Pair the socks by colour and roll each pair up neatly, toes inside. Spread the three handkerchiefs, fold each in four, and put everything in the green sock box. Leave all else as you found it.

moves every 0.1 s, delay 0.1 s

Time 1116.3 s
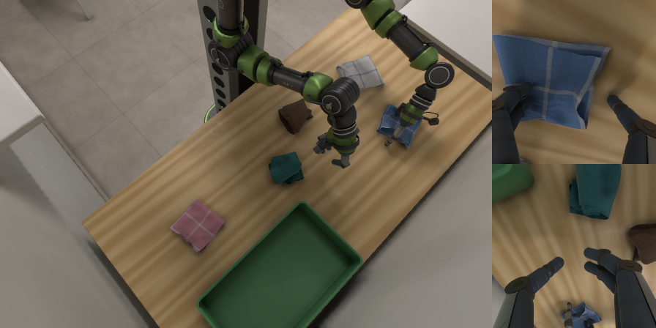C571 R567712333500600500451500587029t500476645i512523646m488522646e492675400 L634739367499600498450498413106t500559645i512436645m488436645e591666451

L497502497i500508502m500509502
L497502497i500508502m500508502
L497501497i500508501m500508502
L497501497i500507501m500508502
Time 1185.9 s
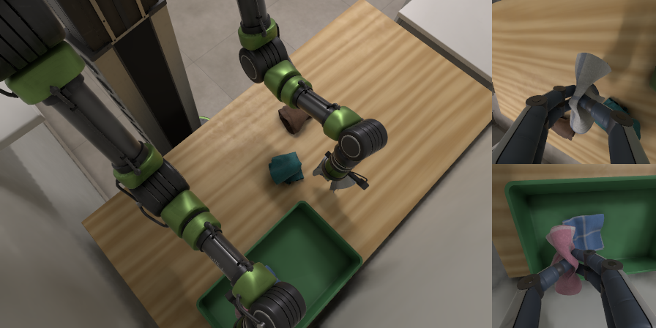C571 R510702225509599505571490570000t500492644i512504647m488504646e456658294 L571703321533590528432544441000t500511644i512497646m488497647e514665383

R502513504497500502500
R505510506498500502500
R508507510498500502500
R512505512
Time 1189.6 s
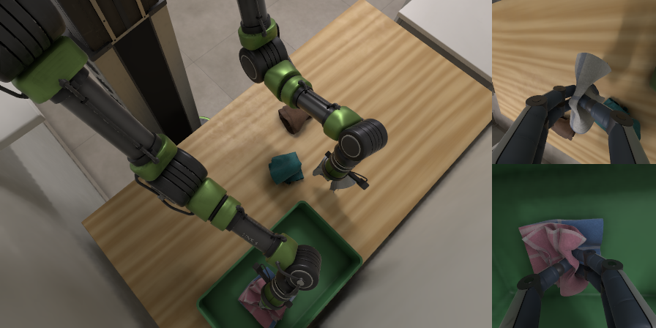C571 R522733236498600493570507571000t500492644i512504647m488504646e466654298 L571703321533590528432543441000t500511644i512497646m488497647e514665383

hold
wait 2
R499497501
R500494501
R500490502500500499500
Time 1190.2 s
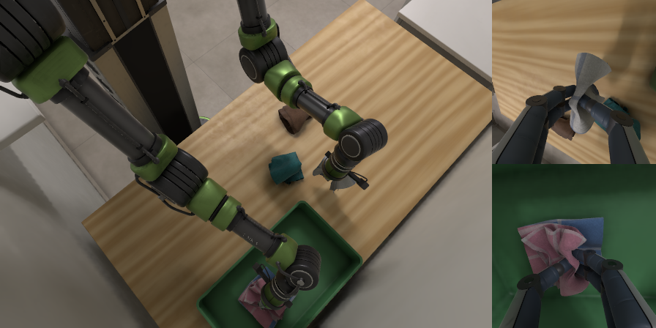C571 R522733236497600493570507571000t500492644i512504647m488504646e466654298 L571703321533590528432543441000t500511644i512497646m488497647e514665383

R500488502501500499500
R500485502501500498500
R500484502
R500483501501500499500
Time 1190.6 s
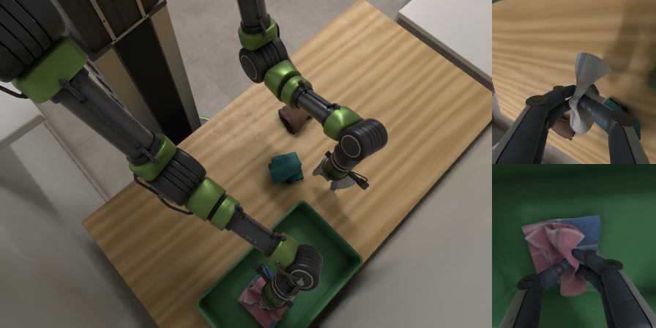C571 R522728236499600494570505571000t500492644i512504647m488504646e464656299 L571703321533590528432543441000t500511644i512497646m488497647e514665383

R500483501501500499500
R499482500
R498482500
R497481499
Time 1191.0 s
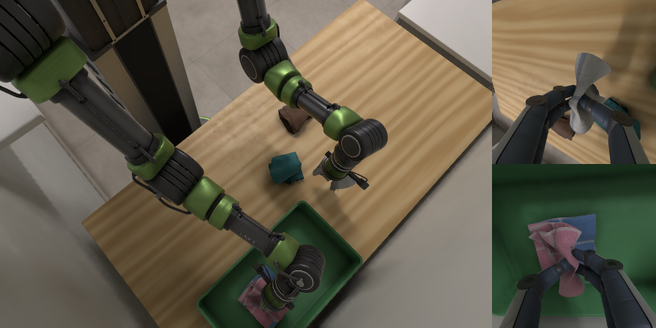C571 R522722236500600495570504571000t500492644i512504647m488504646e463656299 L571703321533590528432543441000t500511644i512497646m488497647e514665383

R496482499
R496483498
R496485497
R495486496499500501500
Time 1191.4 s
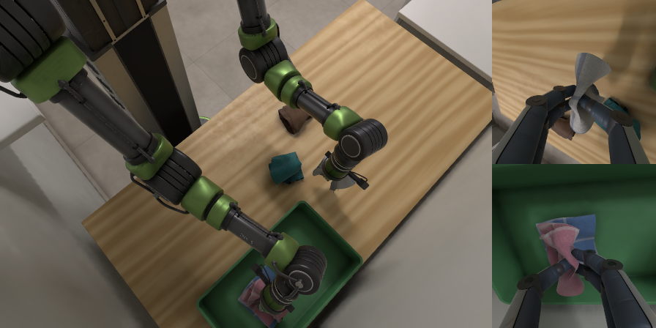C571 R521717235500600495570504571000t500492644i512504647m488504646e462657299 L571703321533590528432543441000t500511644i512497646m488497647e514665383

R493488494
R491491492498500502500
R489493491498500502500
R489498491498500502500
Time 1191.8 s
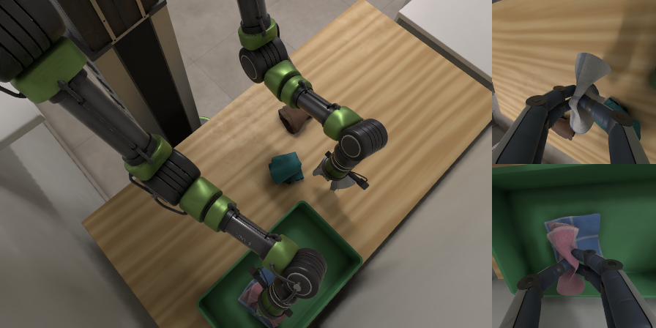C571 R519714233499600493570506571000t500492644i512504647m488504646e461657299 L571703321533590528432543441000t500511644i512497646m488497647e514665383

R490502492498500502500
R492506494
R494506497
R496504499
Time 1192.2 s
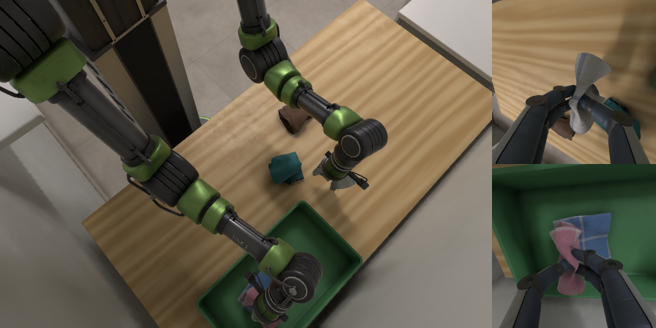C571 R516715230496600492570509571000t500492644i512504647m488504646e460658298 L571703321533590528432543441000t500511644i512497646m488497647e514665383

R498502500499500500500
hold
hold
hold
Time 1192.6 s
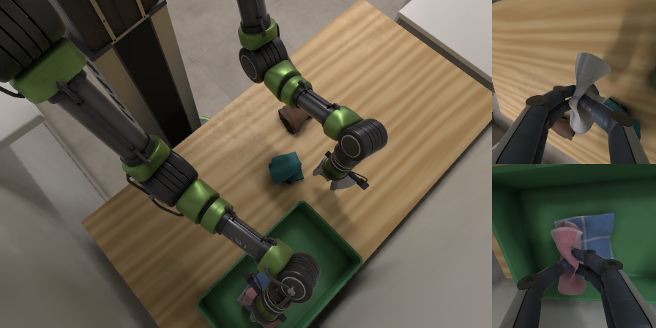C571 R516716230496600491570509571000t500492644i512504647m488504646e460658299 L571703321533590528432543441000t500511644i512497646m488497647e514665383

hold
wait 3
R500500501
R500503501
R501506501500501501500
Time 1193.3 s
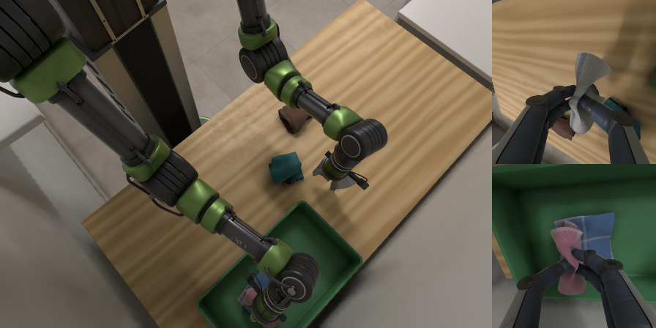C571 R516716230496600491570509571000t500492644i512504647m488504646e460658299 L571703321533590528432543441000t500511644i512497646m488497647e514665383

R501508502499501501500
R503509504
R504509505498500502500
R505509506498500502500
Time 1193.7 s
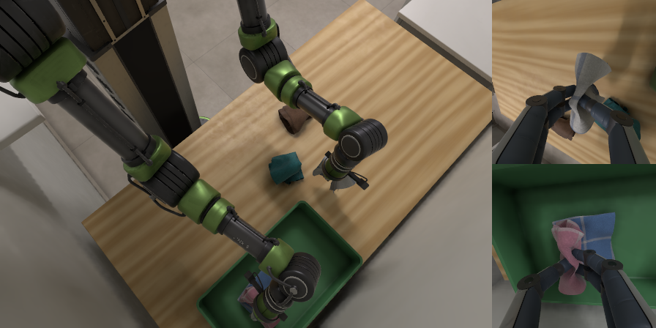C571 R516719230495599490570510570000t500492644i512504647m488504646e461657298 L571703321533590528432543441000t500511644i512497646m488497647e514665383

R505509506497500502500
R505509506498500501500
R505509506
R505509506499500501500
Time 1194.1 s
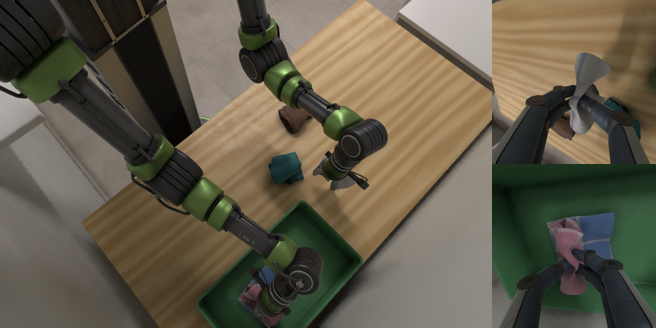C571 R518722232493599488570514570000t500492644i512504647m488504646e464656299 L571703321533590528432543441000t500511644i512497646m488497647e514665383

R504508506
R503507505499500501500
R502504504
hold
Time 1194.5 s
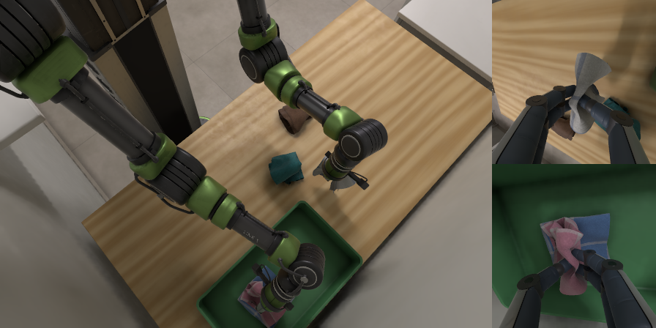C571 R520725233492599487570515570000t500492644i512504647m488504646e465655299 L571703321533590528432543441000t500511644i512497646m488497647e514665383

hold
R500500501
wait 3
R500500501
R501501502
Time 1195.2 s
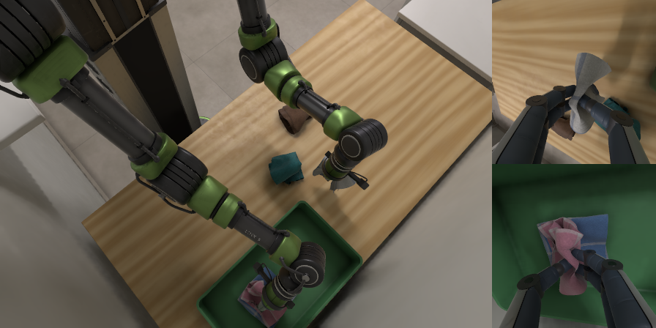C571 R520726234491599487570515570000t500492644i512504647m488504646e466655299 L571703321533590528432543441000t500511644i512497646m488497647e514665383

R502503504
R503505505
R504506506
R505506506
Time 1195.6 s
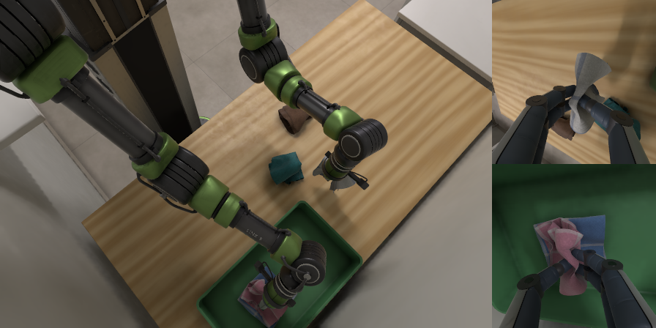C571 R522728235491599487570515570000t500492644i512504647m488504646e467654299 L571703321533590528432543441000t500511644i512497646m488497647e514665383

R505506506
R505506506
R504505505
R502503504
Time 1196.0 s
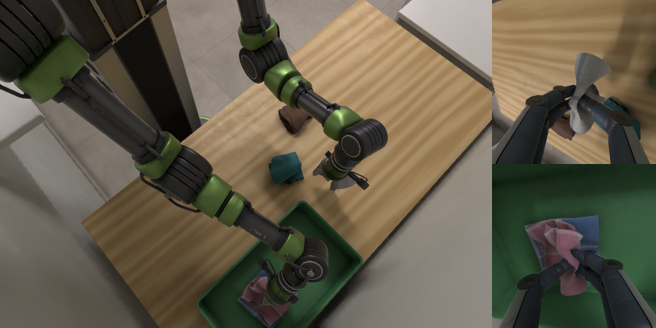C571 R523730237491599487570516570000t500492644i512504647m488504646e469653299 L571703321533590528432543441000t500511644i512497646m488497647e514665383

R501501503
R500500502
hold
hold
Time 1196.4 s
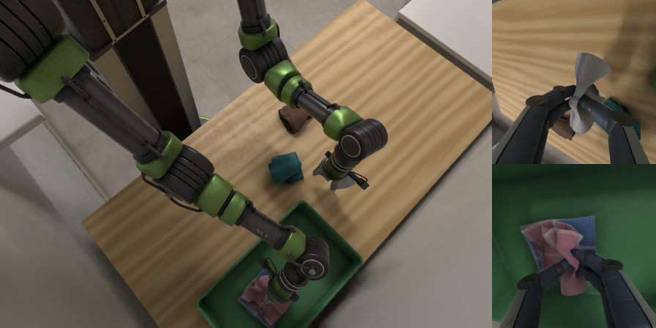C571 R524731237491599487570516570000t500492644i512504647m488504646e469653299 L571703321533590528432543441000t500511644i512497646m488497647e514665383

hold
R499499501500499500500t500519490i500483491m500485492
R499498501t500503497i500500497m500501498
R499498502t500484501i500519500m500519500
R500499503t500477501i500523500m500521500
R501500504t500478502i500524501m500524501
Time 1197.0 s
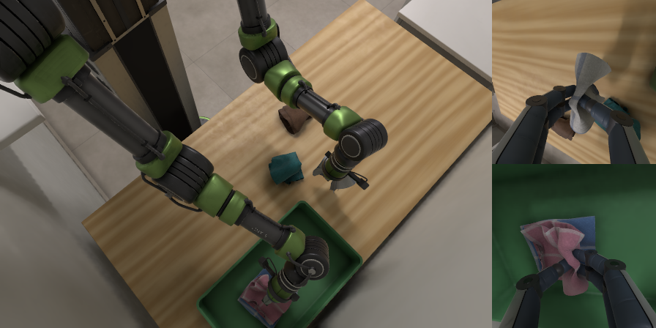C571 R524731238492599487569515570001t500489643i512508645m488508645e469653299 L571703321533590528432543441000t500511644i512497646m488497647e514665383

R502500504t500489501i500513501m500514501
R503499504i500505500
R502499504i500501500m500502500
R502500504
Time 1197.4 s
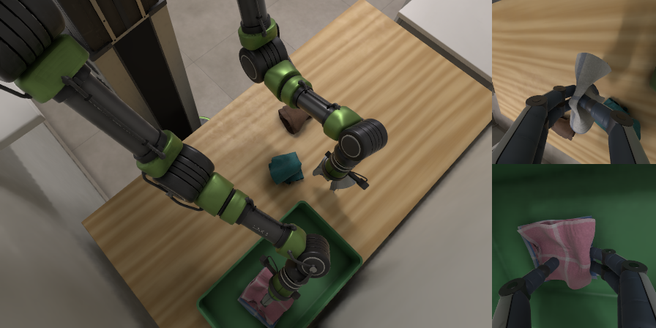C571 R525731239492599487569516570044t500469646i512530647m488529647e470653300 L571703321533590528432543441000t500511644i512497646m488497647e514665383

R502500504
R503500504
R503499505
R504499505
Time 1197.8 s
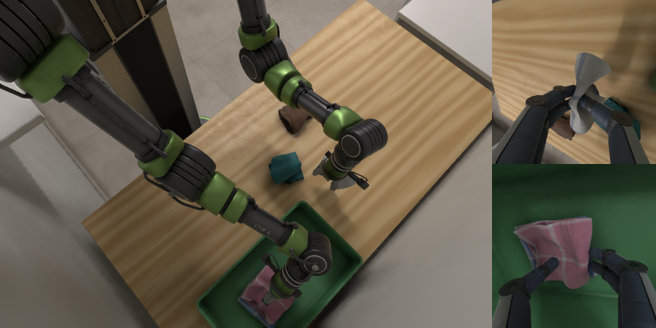C571 R526731240491599487569516570044t500469646i512530647m488530647e471652300 L571703321533590528432543441000t500511644i512497646m488497647e514665383

R504499505
R503500504
R502500504
R502500504
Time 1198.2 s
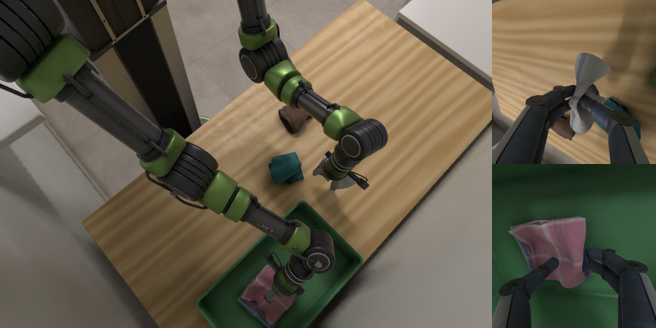C571 R528731241491599487569516570044t500469646i512530647m488530647e472651300 L571703321533590528432543441000t500511644i512497646m488497647e514665383

R502499504
hold
hold
hold
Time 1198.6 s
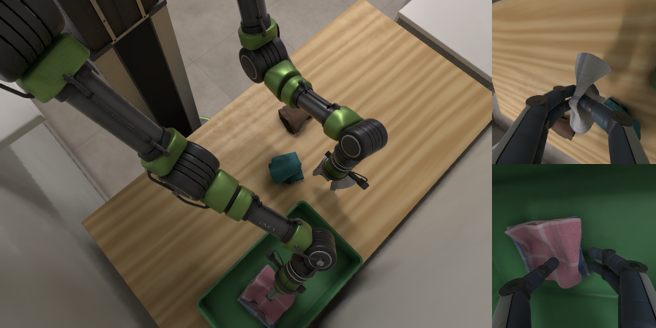C571 R529731242492599487569516570044t500469646i512530647m488530647e473651300 L571703321533590528432543441000t500511644i512497646m488497647e514665383

hold
hold
hold
R498499500
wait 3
R499497500
R500494499
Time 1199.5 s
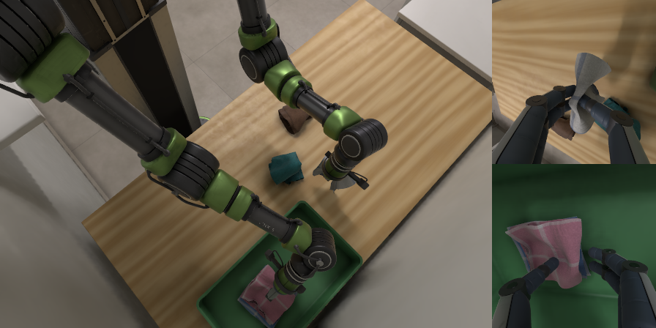C571 R528731242492599487569515570044t500469646i512530647m488530647e472651300 L571703321533590528432543441000t500511644i512497646m488497647e514665383

R500491497499500499500
R500488496
R500488494
R500489493500500498500
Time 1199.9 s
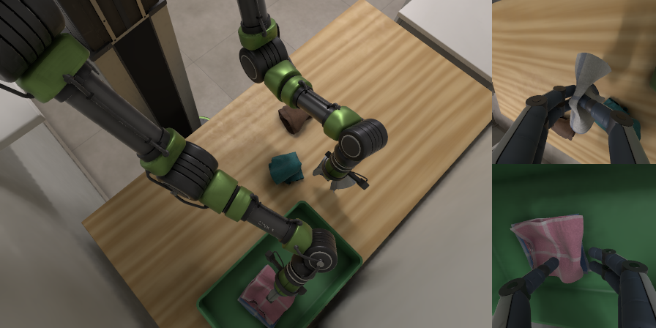C571 R529729241492599486569515570044t500469646i512530647m488530647e472652300 L571703321533590528432543441000t500511644i512497646m488497647e514665383

R499492491
R498494489500500498500
R497496487
R496497485500500499500
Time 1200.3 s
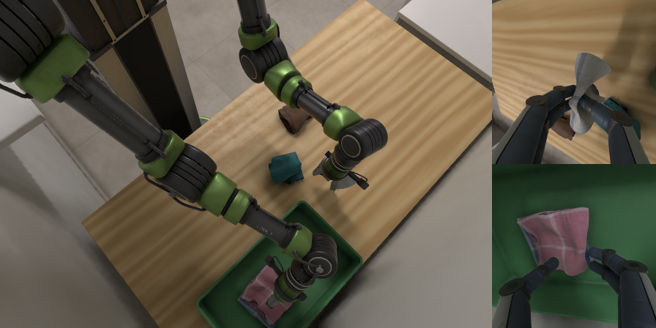C571 R528726237494599486570514570044t500469646i512530647m488530647e471652299 L571703321533590528432543441000t500511644i512497646m488497647e514665383

R495498485500500499500
R495498486500500498500
R496499489
R497501492
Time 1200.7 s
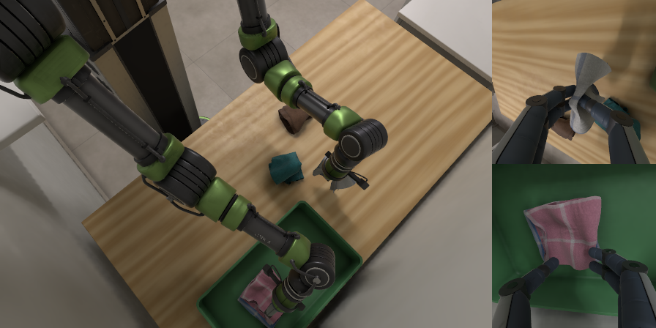C571 R527726232496599486570513570044t500469646i512530647m488530647e470651296 L571703321533590528432543441000t500511644i512497646m488497647e514665383

R498506495
R499510497
R499513498
R499514498
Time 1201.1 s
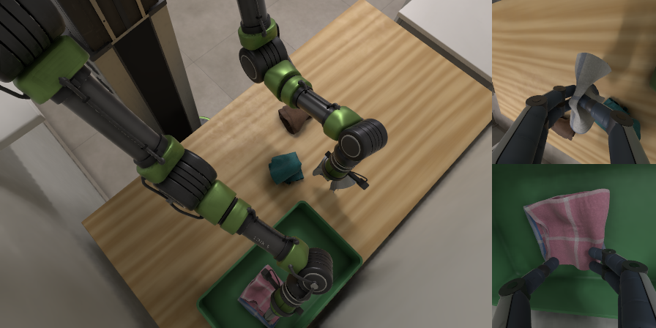C571 R527728230496599486570513570044t500469646i512530647m488530647e471650295 L571703321533590528432543441000t500511644i512497646m488497647e514665383

R499514499
R499512501
R500509502
R500507502
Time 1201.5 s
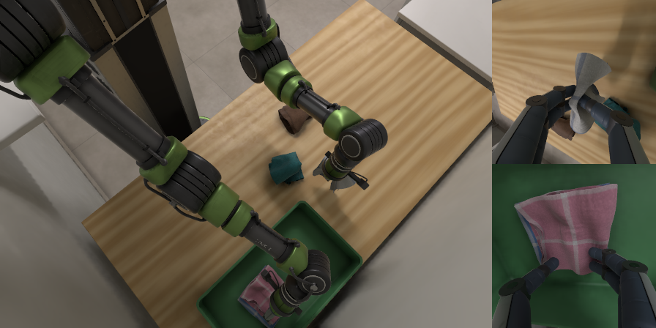C571 R527733230496599486570513570044t500469646i512530647m488530647e474647293 L571703321533590528432543441000t500511644i512497646m488497647e514665383

R500504502
hold
hold
hold
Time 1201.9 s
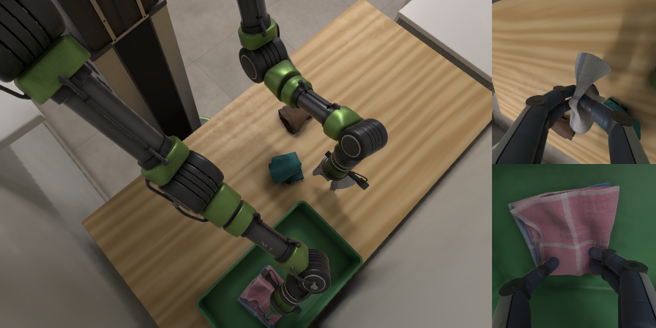C571 R527735230496599486570513570044t500469646i512530647m488530646e475646293 L571703321533590528432543441000t500511644i512497646m488497647e514665383

hold
hold
Ri500501500
hold
R499500500
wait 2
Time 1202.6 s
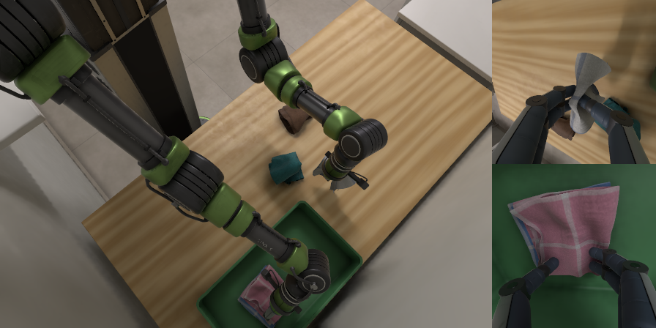C571 R527735230496599486570513570044t500469646i512530647m488530646e475646293 L571703321533590528432543441000t500511644i512497646m488497647e514665383

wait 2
Rm500501501
hold
Ri500499500
Rm500501500
hold
R498498501t500496500i500504500m500505500
R498493502t500488500i500514499m500515499 L501496500500499499500
R498486502500499499500t500480500i500525499m500526499 L503492500
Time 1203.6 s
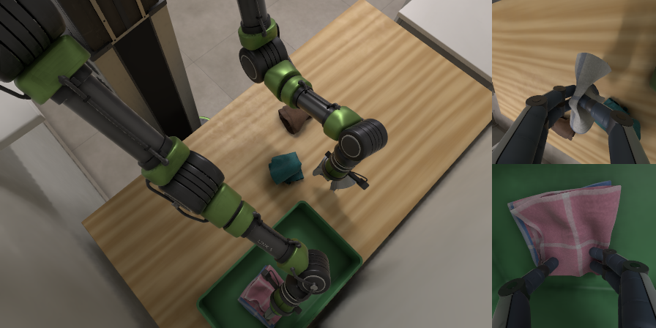C571 R527735230496599486570513570053t500464646i512534647m488535647e475646293 L571703321533590529432544441000t500511644i512497646m488497647e514665383

R498477502500499498500t500477500i500527499m500531498 L506486498500499498500
R497470503500498497500i500517500m500517500 L509483498500498497500
R495466507499496497500i500506500m500505500 L512482496500497496500
R492465511498493497500m500498500 L514483496499497496500
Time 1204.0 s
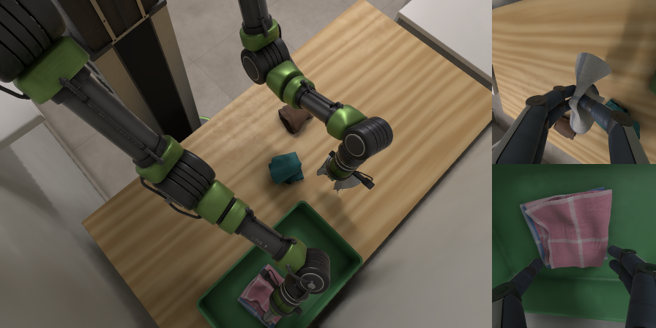C571 R527726231499599486569511572100t500442646i512559646m488561646e468653297 L574698320535589529435546439000t500511644i512497646m488497647e515664381

R489465517497491496500 L517484495499496497500
R486467522497490496500 L518485494499496497500
R484470527497489496500 L519488493499496497500
R484474528497489497500 L518491493499497497500
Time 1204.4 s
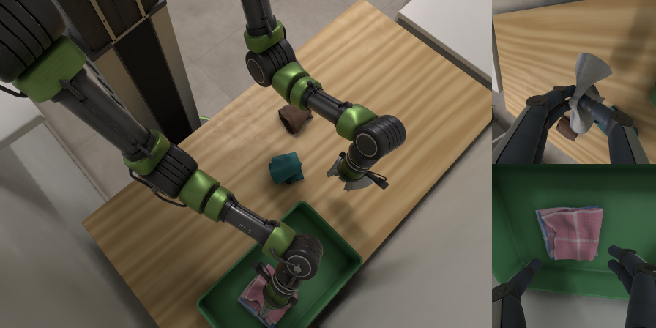C571 R523716236505598483562510578100t500442646i512558646m488558646e459660303 L579693318537588530439547436000t500511644i512497646m488497647e518662378

R485477529497490497500 L517496493499497498500
R486479529498490498500 L516497492498497498500
R487480531498490499500 L515499492
R487481531499490499500 L514499492498498498500
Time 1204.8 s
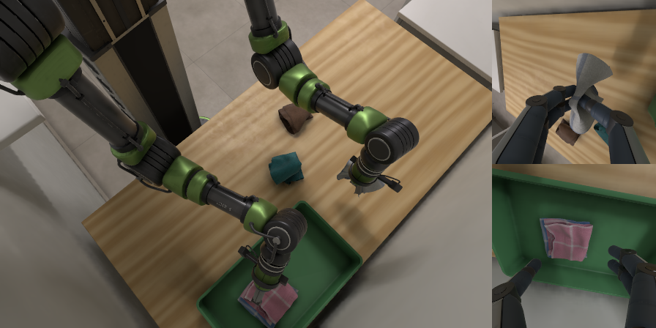C571 R519708246510598481552511585100t500442646i512558646m488558646e448666312 L585692315538588530443547433000t500511644i512497646m488497647e522659375

R488483533499490499500 L513499493499498498500
R488484534499490499500 L513499493499498498500
R488485536499490499500 L513499493499498499500
R488485537498490499500 L513499493499498499500
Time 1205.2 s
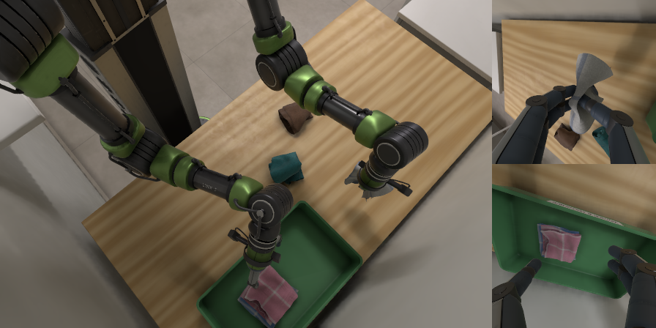C571 R515702258514597481540512591100t500442646i512558646m488558646e437670320 L591692312538587530445548431000t500511644i512497646m488497647e525657372

R488487539499490499500 L513498493499498499500
R489489540499490499500 L513499494499498498500
R490492539499490499500 L512499494499498498500
R491494537499491499500 L510499495499498498500
